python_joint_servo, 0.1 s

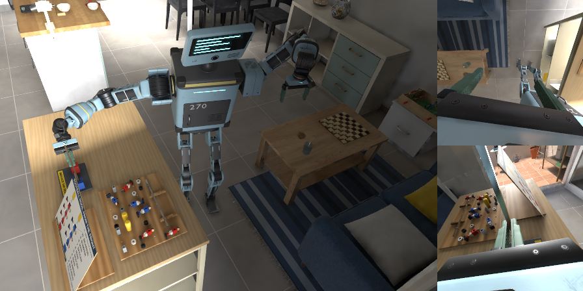R joints 147 128 -118 77 -56 63 -75, 279 -720 195, 87 22 -44, 25 -97 1, 6. L joints 14 132 25 105 137 -97 28, 333 367 513, 0 0 -100, 0 -100 0, 110. Torso joints 489. Base. Camera 1423 -359 1403, -67 23 -71, 25 97 8
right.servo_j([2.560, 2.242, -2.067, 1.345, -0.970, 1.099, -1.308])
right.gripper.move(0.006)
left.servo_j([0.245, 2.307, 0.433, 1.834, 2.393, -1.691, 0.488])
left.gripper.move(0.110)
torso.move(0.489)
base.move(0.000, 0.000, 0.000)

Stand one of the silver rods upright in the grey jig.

right.servo_j([2.564, 2.241, -2.078, 1.341, -0.971, 1.094, -1.314])
right.gripper.move(0.000)
left.servo_j([0.243, 2.308, 0.433, 1.834, 2.394, -1.691, 0.488])
